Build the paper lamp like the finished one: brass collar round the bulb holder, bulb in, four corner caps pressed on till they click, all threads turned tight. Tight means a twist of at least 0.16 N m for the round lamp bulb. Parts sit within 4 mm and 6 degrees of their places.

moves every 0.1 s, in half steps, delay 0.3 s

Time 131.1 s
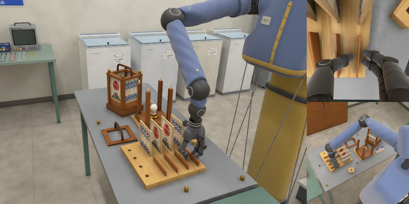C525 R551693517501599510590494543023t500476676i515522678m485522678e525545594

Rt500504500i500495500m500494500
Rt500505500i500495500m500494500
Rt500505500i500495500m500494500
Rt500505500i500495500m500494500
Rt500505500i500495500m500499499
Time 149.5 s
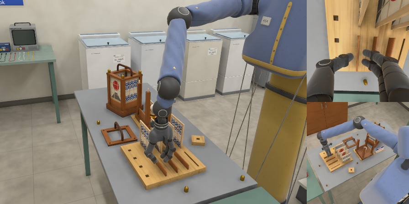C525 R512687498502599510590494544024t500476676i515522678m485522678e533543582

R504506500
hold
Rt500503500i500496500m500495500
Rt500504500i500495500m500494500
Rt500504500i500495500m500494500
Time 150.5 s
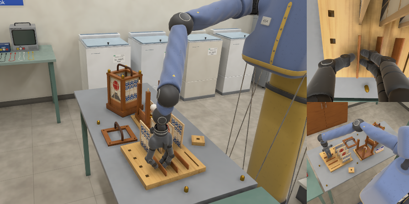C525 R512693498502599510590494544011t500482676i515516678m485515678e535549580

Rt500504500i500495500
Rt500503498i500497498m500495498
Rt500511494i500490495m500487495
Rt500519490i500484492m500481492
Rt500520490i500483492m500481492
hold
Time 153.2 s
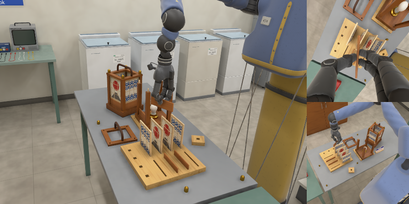C525 R512626531499600507559495581000t500487675i515510678m485510678e516491623

R502482630502444494500e498470616
R502482630502444496500e504472614
R502482628502446496500e508474614
R502482624502446494500e514476610
R502486614502450494500e514486604
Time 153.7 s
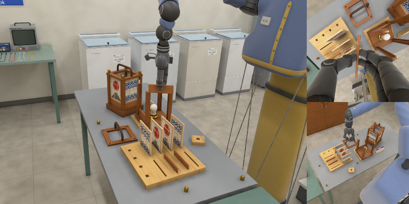C525 R511621565499600505511495599000t500487675i515510678m485510678e513480655

R503504588502462496500e505518584
R501520556502474498500e493548562
R500530526e485564536
R502530506502496500500e484564518
R502516498e490540508
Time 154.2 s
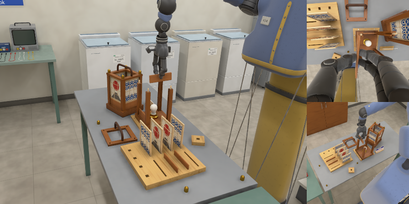C525 R511619596500600505466495594000t500487675i515510678m485510678e516476684

Re496518504
hold
hold
hold
hold
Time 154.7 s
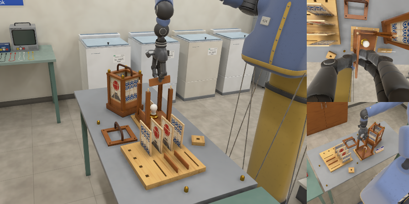C525 R511625600500600506461494592000t500487675i515510678m485510678e514486689

hold
hold
hold
hold
hold
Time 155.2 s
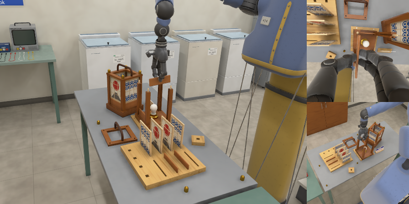C525 R511625600500600506461494592000t500487675i515510678m485510678e514486689

hold
R504498498
R504502498
R504506496
R504508496
R504508496
R504508498
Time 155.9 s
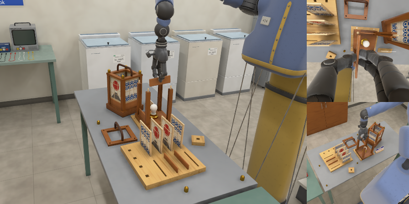C525 R511626600500600506461494592000t500487675i515510678m485510678e514487689

R504510500
R504510500
R502510498
R502508498
R504508498
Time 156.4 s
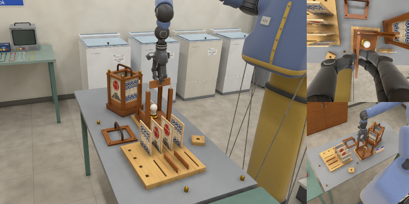C525 R511629599500600506461494592000t500487675i515510678m485510678e513489688

R504508498
R504508498
R502508498
R500508500e496520502
R500508500e496524506
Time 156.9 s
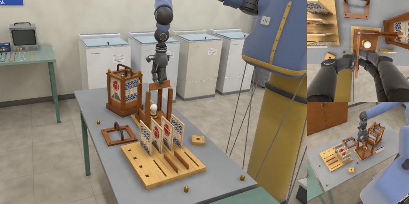C525 R511632599500600506461494592000t500487675i515510678m485510678e512491687

R500508498e496526506
R502508498e496528508
R504508500500500504500e496528510
R508510502498500508500
R508508500496500510500
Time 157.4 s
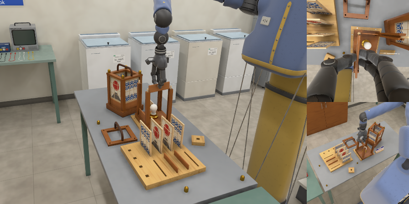C525 R510635599500600506461494592000t500487675i515510678m485510678e511495688

R510506502494500512500
R510502502494500514500
R510500502496500510500
hold
hold
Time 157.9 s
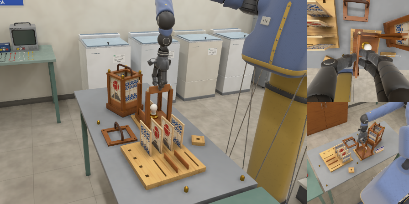C525 R511637600493600503461494592000t500487675i515510678m485510678e511499690

hold
hold
R504510498t500518492m500484493
R504526498498500498500t500516493i500486494m500486494
R502540496t500514493i500487494m500487494e494548512
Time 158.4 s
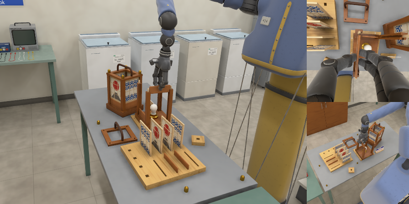C525 R512638600490599502461494592000t500487675i515510678m485510678e511499692

R502544498t500513494i500488495m500488495e494564516
R502550502504500502500t500512495i500489495m500489495e492556494
R500552502510500504500
R504554498518500508500t500511496i500490496m500490496
R504554496522500510500
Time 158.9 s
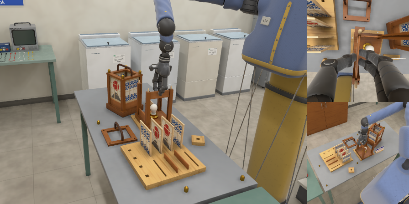C525 R512647600491600502461495592000t500487676i515510678m485510678e510507692

R506558494522500510500
R504560494520500508500
R504562496512500506500
R502564498t500509496e497544464
R504566502
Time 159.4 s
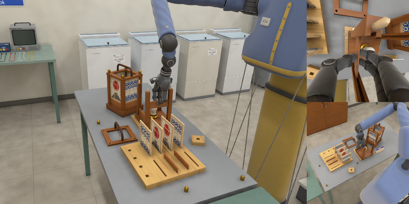C525 R512663599484597518462478590001t500487676i515511678m485510678e506516674

R504562500
R502554500
R502540498
R502528498
R502518498
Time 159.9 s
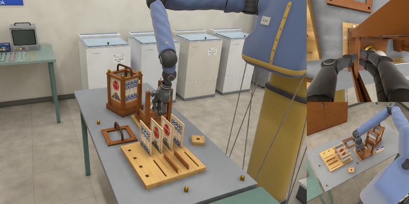C525 R512680599483596521462474589001t500487675i515511678m485510678e506528663

R502508500
R502502500
hold
hold
R502498500
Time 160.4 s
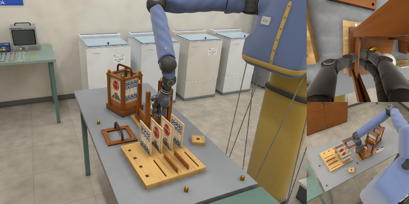C525 R512686599482596521462474589001t500488675i515511678m485510678e506533662

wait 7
Rt500506498i500492497m500492497
Rt500502499i500498499m500498499
Rt500499500i500501500m500501500
Rt500498500i500502500m500502500
Rt500497500i500503500m500503500
R504496498t500497500i500503500m500503500
hold
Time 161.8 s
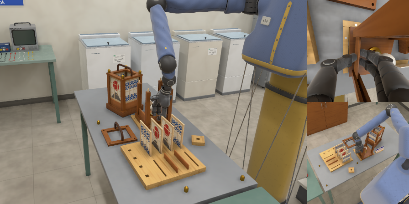C525 R512686599482596521462474589003t500486675i515512679m485512679e506533662

Ri500503500m500504500
R502492500t500499501
R502476500
R502456500m500500499
R502436500
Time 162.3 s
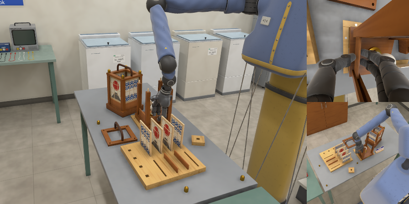C525 R512686599482596521462474589010t500483676i515516679m485515679e506533662

R504422500
R502400498
R504384496502502500500t500495500i500504499m500505500e504426516
R508378484500508498500t500494500i500505499m500506500e506422506
R515386464500516498500e506424484
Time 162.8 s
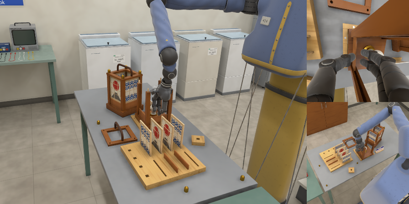C525 R512673599482596520462474589013t500482677i515517679m485517678e506525665

R521406430498532498500e507424442
R530440403496548498500e507452414
R534464385494556498500e512460396
R536476379492558498500e514478396
R538480379492560500500e509500414
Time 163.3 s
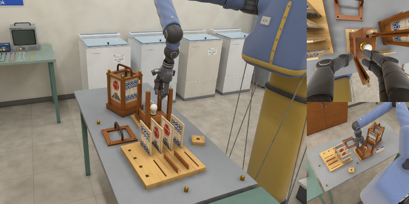C525 R514645592485597521474476593023t500476677i515522678m485522678e507504663

R538482383492560502500e507520426
R538482385490558502500e517498416
R538482383490558504500e521492414
R538480379492560506500e519508420
R540484379492560506500e519528420
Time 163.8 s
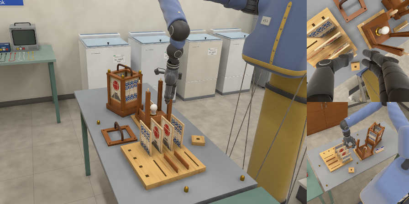C525 R523639561497598519526482595024t500476677i515522678m485523678e510500637

R538494381492558506500e521534420
R536508387494556506500e529522412
R534540401494550506500e534526411
R527574420496540506500e527552424
R519604450496524504500
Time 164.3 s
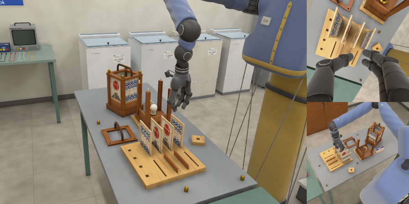C525 R533635529501599513572490569024t500476677i515522678m485523678e516502614

R508616478496512502500
R502622494
R500618502
R502602504e506586488
R502584502e508572490
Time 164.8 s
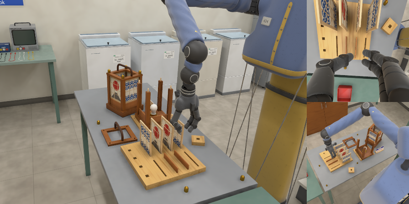C525 R539656511501599511590494544024t500476677i515522678m485523678e523517596

R502560500e508550490
R502540500e506534494
R502518502e502522498
hold
hold
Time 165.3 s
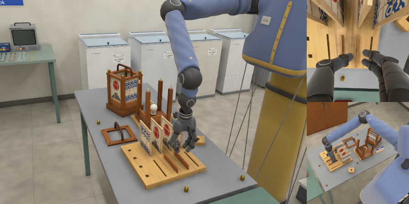C525 R539681511501599510590494543024t500476677i515522678m485523678e525535593

hold
hold
R504520498
R504540496
R504548498
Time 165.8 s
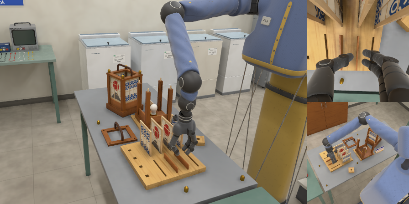C525 R538684511501600510590495544024t500476677i515522678m485523678e525537593

R500536498
R502520500
hold
hold
R504498500t500504500i500497500m500496500
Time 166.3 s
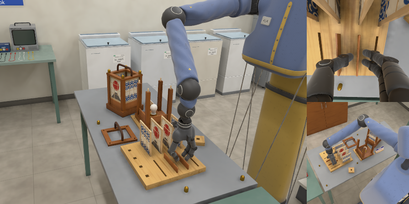C525 R539693511501600510590495544024t500476677i515522678m485523678e527544592

Rt500505500i500496500
Rt500505500m500496500
Rt500505500i500496500m500496500
Rt500505500i500496500m500496500
Rt500505500i500496500m500496500
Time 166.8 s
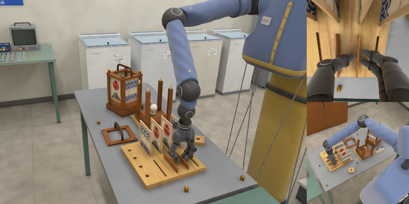C525 R539693511501600509590495544018t500479676i515520678m485520678e527545592

Rt500505500i500496500m500495500
Rt500505500i500496500m500495500
Rt500502500i500496500m500495500
Rt500503498i500498499m500497499
Rt500512494i500492496m500491496
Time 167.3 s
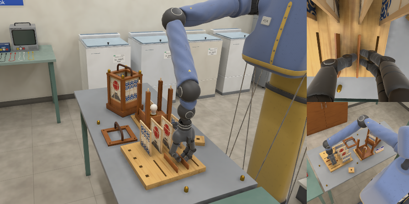C525 R539693511501600509590495544005t500487676i515515678m485514678e527545592

Rt500520490i500486494m500486493
Rt500522488i500485493m500484492
Ri500485493m500484492
Rt500521489
hold
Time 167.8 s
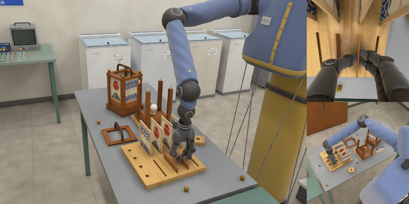C525 R539693511501600509590495544001t500489676i515512677m485512678e527545592

hold
R502476500
R502452500
R502426500
R504408500
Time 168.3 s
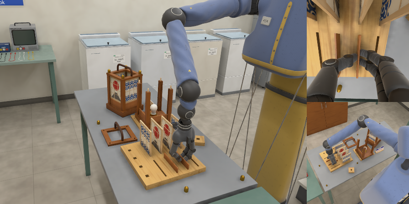C525 R539693511501600509590495544000t500489675i515512677m485512677e527545592

R502384498e488422508
R504372500
R504366500
R500366504
R492368514502506500500
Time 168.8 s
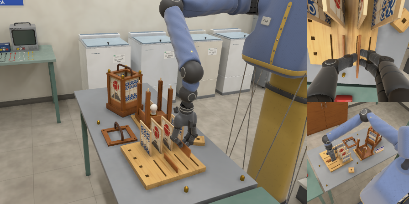C525 R538670511500600509590496544000t500489675i515512677m485512677e523531595

R483376530502514498500e485426546
R467396557500524498500e483410566
R453418581500534498500e477420590
R442446601498542498500e466462613
R436470609498546498500e462492627
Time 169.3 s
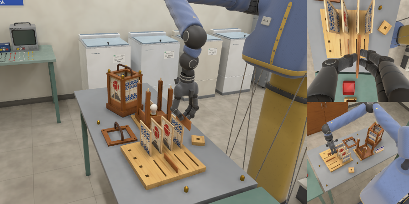C525 R536637515501600509593496538000t500490675i515512677m485512677e519509605

R432484613498546498500e466504631
R434484611498546498500e474506630
R440484611498546500500e480508632
R446484613498546500500e488506632
R452484617498548500500
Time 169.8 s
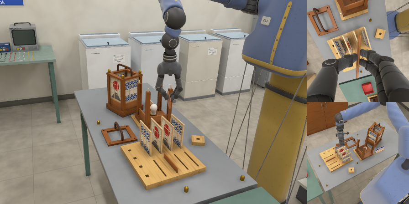C525 R519626543505600505600495500000t500490675i515512677m485512677e511497635

R460484623498548500500
R470484626498546502500
R476486626498546502500e518506640
R484486626498546502500
R490484628498546502500
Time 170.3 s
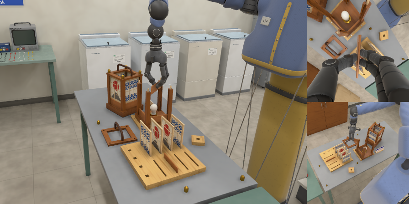C525 R505623574506600499590495458000t500490675i515512677m485512677e509499673

R494484628500546502500e540514635
R494484628500546500500e548510633
R494486624500546500500e552516623
R494490616500542502500e554522615
R494504590500532502500e543526583
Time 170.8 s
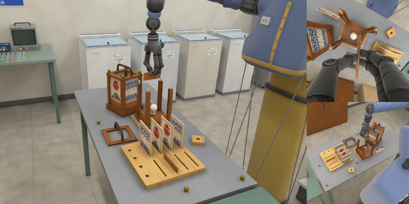C525 R501619609502600495565495424000t500490675i515512677m485512677e516501711

R497520558500522502500e527526550
R500530524e510518518
R502530504
R502516498502500500500
hold
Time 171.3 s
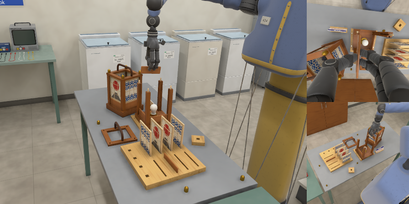C525 R499621633499600494539494408000t500490675i515512677m485512677e528506737

hold
R506496500
hold
hold
hold
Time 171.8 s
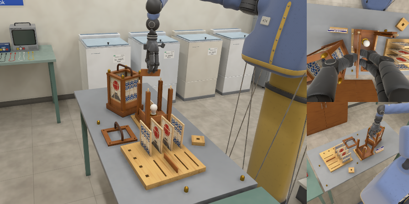C525 R499624633499600494539495408000t500490675i515512677m485512677e528507737

hold
hold
hold
hold
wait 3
R504496498t500520490i500484493m500483492
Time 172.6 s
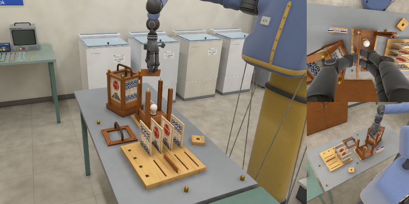C525 R499625633499600494539495408000t500489676i515512677m485512677e528507737

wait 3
R502500498
R504504500
R504508500
R504508502
R504508500
R504508500
R504508500
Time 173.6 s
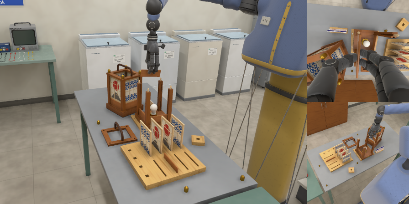C525 R499626633500600494539495408000t500489676i515512677m485512677e528508737

R504508500
R504508498
R504508498
R502508498
R502508500
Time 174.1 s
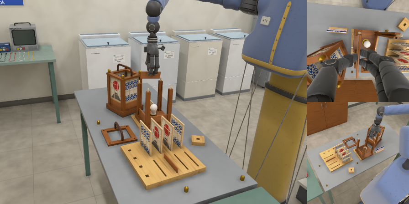C525 R499629633499600494539495408000t500489676i515512677m485512677e528509737

R504508500
R506508500
R506508500
R504508500
R504510500
